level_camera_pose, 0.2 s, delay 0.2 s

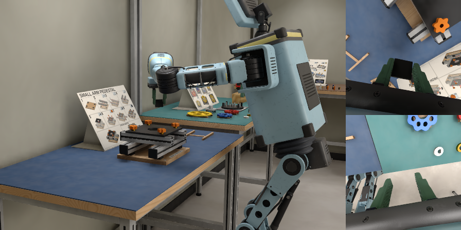R 407 315 2471, 1 100 0, 37 0 93, 48. L -64 309 2107, -2 100 8, -97 0 -25, 39. Base. Camera 525, 0 17 98, 100 -1 0
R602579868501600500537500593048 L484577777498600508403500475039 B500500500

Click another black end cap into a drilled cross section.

L484577777498600508403500475029 B485490644
